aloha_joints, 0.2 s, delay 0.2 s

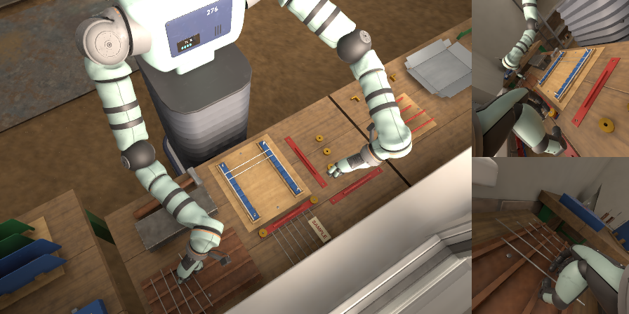R joints 38 17 -14 63 19 -106 138, 572 -330 7, 18 1 -98, 8 -100 0, 5, tips 14 26 90, 15 52 92, 6 36 63. L joints 63 40 -53 51 135 -93 -63, 558 204 98, 0 0 -100, 21 98 0, 19, tips 14 -17 91, 14 -61 92, 5 -36 62. Torso joints 251. Base. Camera 709 -263 1001, -37 22 -90, 52 85 0
[1.093, 0.696, -0.933, 0.883, 2.348, -1.617, -1.100, 0.24, 0.014, -0.017, 0.091, 0.014, -0.061, 0.092, 0.005, -0.036, 0.062, 0.662, 0.303, -0.244, 1.099, 0.336, -1.849, 2.414, 0.07, 0.014, 0.026, 0.090, 0.015, 0.052, 0.092, 0.006, 0.036, 0.063, 0.251, 0.000, 0.000, 0.000]

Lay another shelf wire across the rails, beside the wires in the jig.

[1.094, 0.695, -0.934, 0.880, 2.348, -1.617, -1.100, 0.23, 0.014, -0.016, 0.091, 0.014, -0.061, 0.092, 0.005, -0.036, 0.062, 0.663, 0.304, -0.245, 1.094, 0.336, -1.845, 2.412, 0.00, 0.014, 0.031, 0.090, 0.015, 0.047, 0.092, 0.006, 0.036, 0.063, 0.251, 0.000, 0.000, 0.000]
